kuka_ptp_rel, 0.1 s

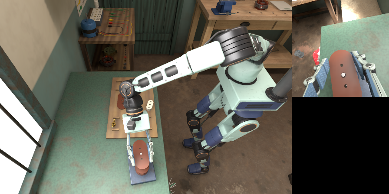R joints -46 61 -41 85 -95 -75 -127, 521 374 131, -15 63 -76, 98 18 -5, 57. Torso joints 412. Base. Camera 533 640 814, -4 -65 -76, -100 2 3

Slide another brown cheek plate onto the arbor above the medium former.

PTP_REL {A1 0.07, A2 0.22, A3 0.14, A4 -0.01, A5 0.15, A6 0.13, A7 -0.20}
GRIP(44.6)
